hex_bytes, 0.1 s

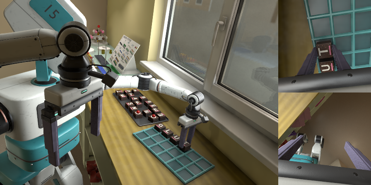R -118 356 435, 0 100 0, -49 0 -87, 128. L 309 682 905, 0 100 -1, -81 0 -59, 45. Base. Camera 726, 4 42 91, 99 -10 0

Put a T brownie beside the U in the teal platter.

8008008008008008000008017FE81F8008008009AE800800800
